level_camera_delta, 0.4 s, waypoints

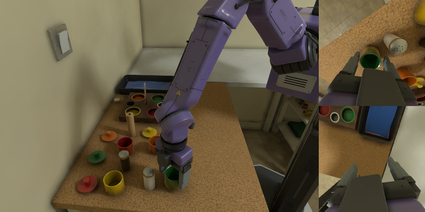R 169 369 987, -30 95 -10, -31 0 95, 92. L 27 496 388, 0 100 0, -68 0 73, 70. Base. Camera 532, -1 55 84, 100 3 0

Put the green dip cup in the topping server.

R499500501 L501500499500500500494 B500500499
